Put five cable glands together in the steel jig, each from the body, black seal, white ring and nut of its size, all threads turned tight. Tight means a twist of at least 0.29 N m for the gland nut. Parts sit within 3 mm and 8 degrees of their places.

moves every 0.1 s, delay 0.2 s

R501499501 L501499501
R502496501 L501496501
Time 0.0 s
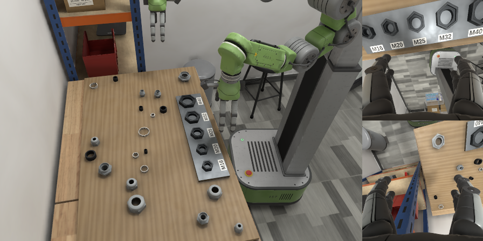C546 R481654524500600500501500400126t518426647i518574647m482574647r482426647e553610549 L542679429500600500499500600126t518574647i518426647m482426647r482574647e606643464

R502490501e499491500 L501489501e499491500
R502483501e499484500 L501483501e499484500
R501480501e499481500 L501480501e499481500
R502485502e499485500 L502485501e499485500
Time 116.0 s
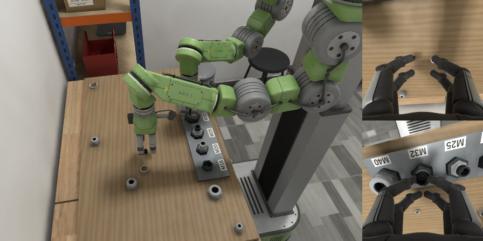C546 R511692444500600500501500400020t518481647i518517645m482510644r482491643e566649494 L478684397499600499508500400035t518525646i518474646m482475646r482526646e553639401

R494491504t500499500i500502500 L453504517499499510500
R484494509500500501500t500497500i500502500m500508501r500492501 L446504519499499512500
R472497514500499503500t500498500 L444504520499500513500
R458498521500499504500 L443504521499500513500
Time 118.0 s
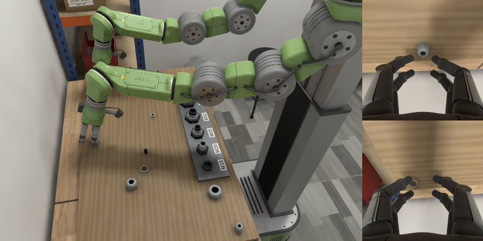C546 R420687487476597497511500401042t518472646i518529646m482529646r482472646e513634495 L425692414464593496510500401035t518525646i518474646m482475646r482526646e525632409

R487514506
R497519501
R500517498
R502512498
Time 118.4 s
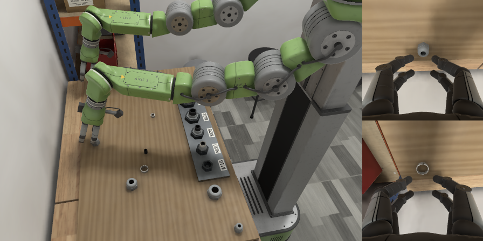C546 R408691493472596497512500401042t518472646i518529646m482529646r482472646e503628498 L425692414464593496510500401035t518525646i518474646m482475646r482526646e525632409

R502506499
hold
hold
hold
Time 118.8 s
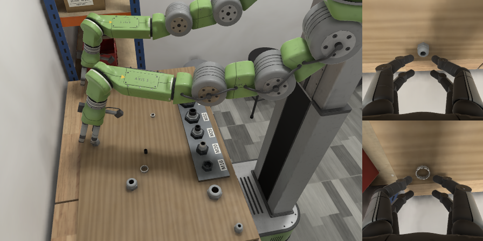C546 R407696493471596497512500401042t518472646i518529646m482529646r482472646e503629498 L425692414464593497510500401035t518525646i518474646m482475646r482526646e525632409

hold
hold
R502498498 L502499499
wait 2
L502499499
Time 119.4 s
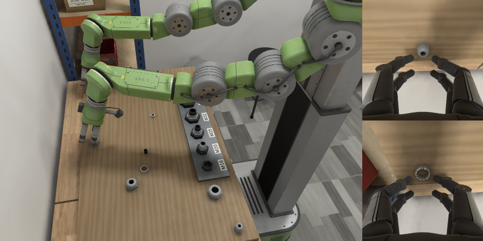C546 R407696492471596497512500401042t518472646i518529646m482529646r482472646e503629497 L425692414464593496510500401035t518525646i518474646m482475646r482526646e525632409

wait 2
L502501499
L502503499
L502505499
L501506499
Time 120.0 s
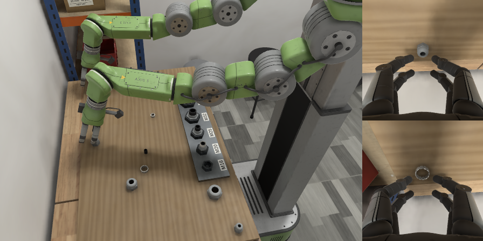C546 R407696492471596497512500401042t518472646i518529646m482529646r482472646e503629497 L426693414464593497510500401035t518525646i518474646m482475646r482526646e525632409

L502508500
L502508500
L502508500
L502507499
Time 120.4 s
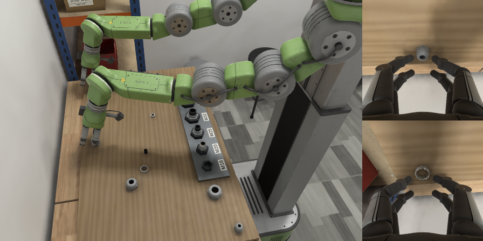C546 R407696492471596497512500401042t518472646i518529646m482529646r482472646e503629497 L426696414464593497510500401035t518525646i518474646m482475646r482526646e525632409

L502506499
L502504499t500498500i500502500m500502500r500498500
L501502499t500493500i500508500m500507500r500492500
Lt500489500i500512500m500511500r500489500
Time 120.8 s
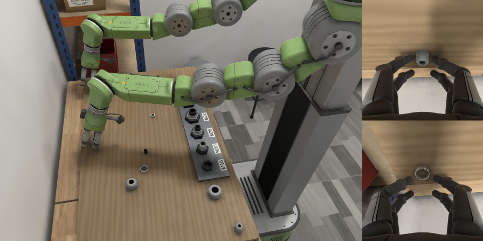C546 R407696492471596497512500401042t518472646i518529646m482529646r482472646e503629497 L426699414465593496510500401035t518525646i518474646m482475646r482526646e525633409

Lt500489500i500512500m500511500r500489500
L502499500t500500499i500503499m500501500r500498500
Lt500497498i500508496m500503498r500497498
Lt500493496i500513494m500506496r500493496
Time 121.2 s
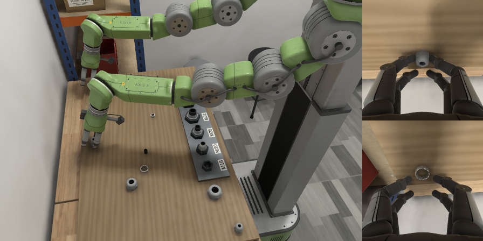C546 R407696492471596497512500401042t518472646i518529646m482529646r482472646e503629497 L426699414464593497510500401023t518519647i518480648m482485646r482515646e525633409

Li500512495m500508496
Lt500489497i500513496m500508498r500492497
Lm500504499r500496499
L502498499
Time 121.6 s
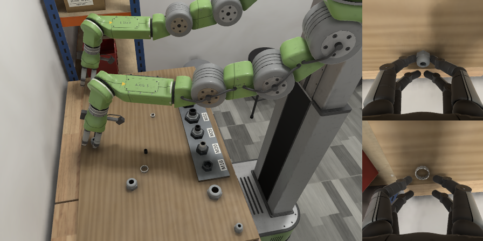C546 R407696492471596497512500401042t518472646i518529646m482529646r482472646e503629497 L426700414465593496510500401022t518520646i518481646m482490643r482509643e525633409

L502495499
L502491499
L503482499
L506475499500499500500
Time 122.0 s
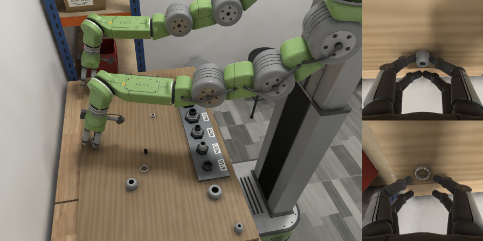C546 R407696492471596497512500401042t518472646i518529646m482529646r482472646e503629497 L426699414464593497510500401022t518519647i518481647m482492642r482507643e525633409

L514473498500497500500
L525478497500494500500
R503498499 L540487494500490500500
L551493493500487500500
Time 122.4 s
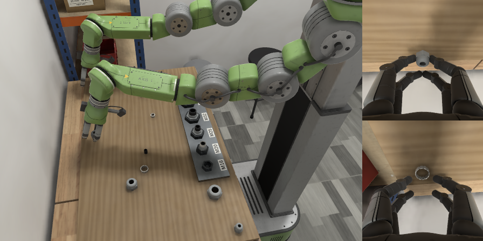C546 R407696492471596497512500401042t518472646i518529646m482529646r482472646e503629497 L429689413464593495513500401022t518519647i518481647m482492642r482507643e528633409

L559497492500485499500
L562497491500484499500
Re498497500 L564497491500483499500e547520497
L564497491500483499500e547516497
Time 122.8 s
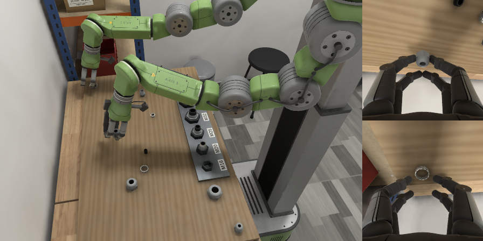C546 R408696492471596496512500401042t518472646i518529646m482529646r482472646e503629497 L450686411465593489531500405022t518519647i518481647m482492642r482507643e545643409

L564497491500483499500e546513496
L564497491499483499500e546508495
Re498498500 L564498491499483499500e547504494
L564497491500483499500
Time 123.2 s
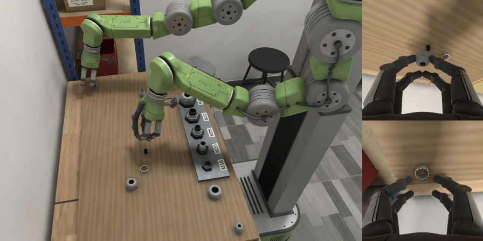C546 R408696492471596496512500401042t518472646i518529646m482529646r482472646e503628497 L476684407468593481553501415022t518519647i518481647m482492642r482507643e566650407

L565498491500483498500
L563497492500483498500
L556498493500485499500
L548499494500487499500
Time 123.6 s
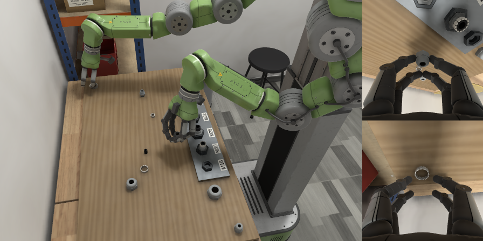C546 R408696492471596496512500401042t518472646i518529646m482529646r482472646e503628497 L503683404474593474571500430022t518519647i518481647m482492642r482507643e587651404

R501499500 L535502495500491499500
L521504497500494499500
L510506499
L504505500
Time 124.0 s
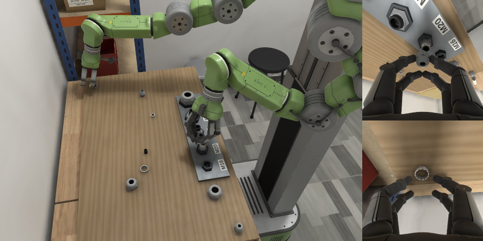C546 R408696492471596497512500401042t518472646i518529646m482529646r482472646e503627497 L520683402478593471581501442022t518519647i518481647m482492642r482507643e603648400

L502503500
hold
hold
hold
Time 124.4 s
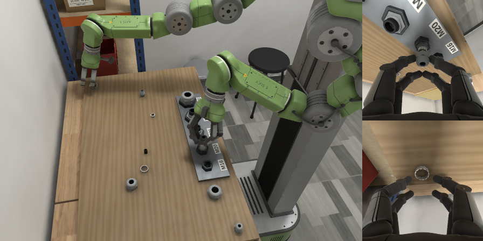C546 R408696492471596497512500401042t518472646i518529646m482529646r482472646e503628497 L521684402480593470582500443022t518519647i518481647m482492642r482507643e605647399

hold
hold
L500500500
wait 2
L501500500
hold
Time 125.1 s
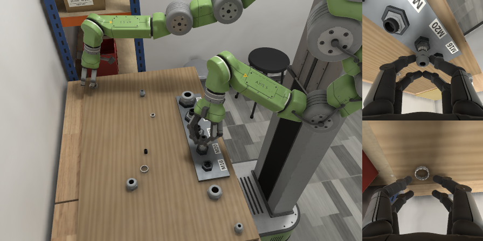C546 R408696492471596497512500401042t518472646i518529646m482529646r482472646e503628497 L521685402480593470582500443022t518519647i518481647m482492642r482507643e605648399

hold
L501501500
L501502501
L501504501
L501505500
L502506500
L502506500
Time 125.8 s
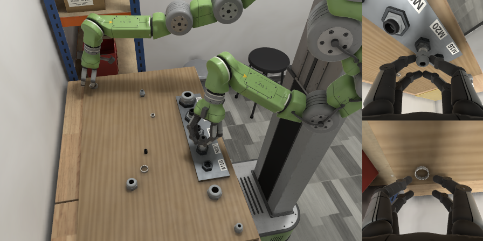C546 R408696492471596497512500401042t518472646i518529646m482529646r482472646e503628497 L521686402480593470582500443022t518519647i518481647m482492642r482507643e605648399

L501506500
L501506500
L501507500
L501506500
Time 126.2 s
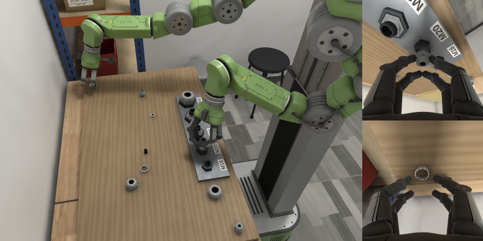C546 R408696492471596497512500401042t518472646i518529646m482529646r482472646e503628497 L521688402480593470582500443022t518519647i518481647m482492642r482507643e606649399

L501504500
L501503500
L501502500
hold
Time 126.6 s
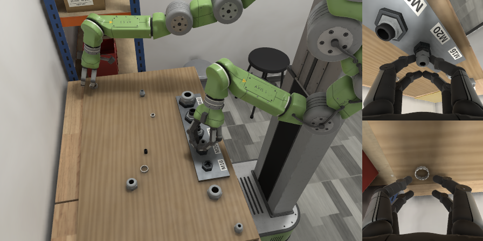C546 R408696492471596497512500401042t518472646i518529646m482529646r482472646e503628497 L521691402480593470582500443022t518519647i518481647m482492642r482507643e606649399

hold
L501501500500500499500t500495498i500507498
Lt501500500i500501500r500499500
L501500500t500501500i500499500m500499500r500501500
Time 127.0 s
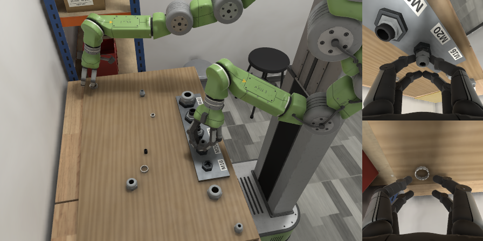C546 R408696492471596497512500401042t518472646i518529646m482529646r482472646e503628497 L521691402480593470582500443022t518519646i518481646m482492642r482507643e606649399

Lt500501500i500498500m500498500r500502500
Lt500502500i500498500m500497500r500503500
Lt500503500i500497500m500496500r500504500
L502498499501496500500t500505500i500495500m500490502r500511502
L502497499502490500500t500503500i500497500m500488503r500512503
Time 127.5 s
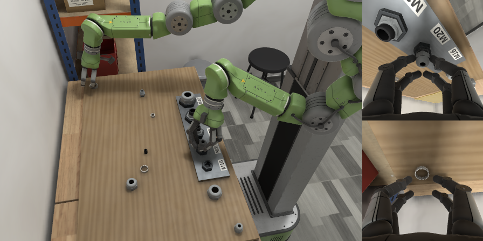C546 R408696492471596497512500401042t518472646i518529646m482529646r482472646e503628497 L521691402481594470582499443027t519521647i518478647m482490642r482509643e606649399

L502497498504480499500i500499500m500489503r500511503
L503497497507469497500m500493502r500507502
L504498497510460497500r500504501
Re499500500 L505499497513454498500m500498501r500503501e486487507
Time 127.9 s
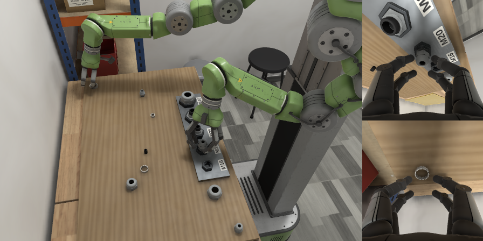C546 R408696492471596497512500401042t518472646i518529646m482529646r482472646e503628497 L522690402488595471592500461034t519525647i518475647m482479645r482521646e604648400

Re499501500 L507501497515452501500e493493505
L508501498515452503500e501500503
L509500500512452504500m500499500e507501502
L508500502508451505500e510502502
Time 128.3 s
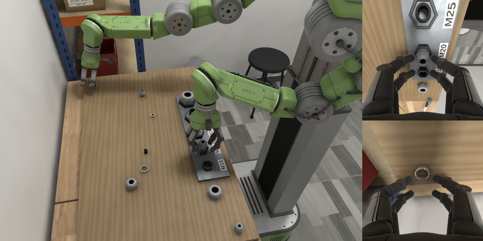C546 R408696492471596497512500401042t518472646i518529646m482529646r482472646e503628497 L524691401503599488597500525034t519525647i518475647m482476646r482524647e598643402

L507501504504451504500e509501501
L506502505502452502500e507501500
L504502505501457501500e503501499
Re499497500 L503502505500462500500e501502499
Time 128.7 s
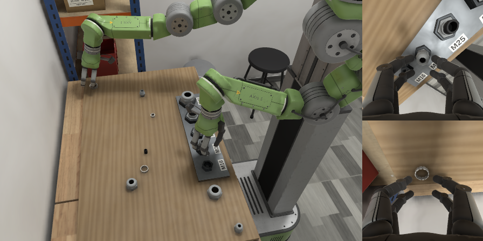C546 R408696492471596497512500401042t518472646i518529646m482529646r482472646e503629497 L527691403500600500558500582034t519525647i518475647m482475646r482525647e602643403

L502501504500472500500
L502500503500482500500
L502500502500491500500
hold
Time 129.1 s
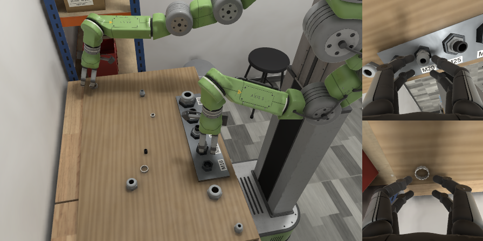C546 R408696492471596497512500401042t518472646i518529646m482529646r482472646e503628497 L528692405500600500513500599034t519525647i518475647m482475646r482525647e604644403

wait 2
Lt500494500i500506500m500505500r500494500
L501501499t500488500i500512500m500511500r500489500
Lt500488500i500512500m500511500r500488500
L501500500t500498499i500504499m500503499r500496499
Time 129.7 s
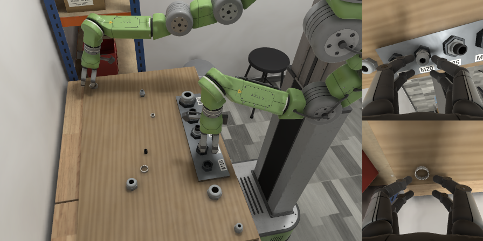C546 R408696492471596497512500401042t518472646i518529646m482529646r482472646e503628497 L528692405500600500508500600032t519524647i518476647m482476646r482524647e604643403

Lt500492495i500512494m500508496r500492495
L501502499t500486492i500521489m500514492r500485491
Lt500484493i500523489m500516492r500484492
L501501500500501500500t500483494i500523491m500512495r500488495
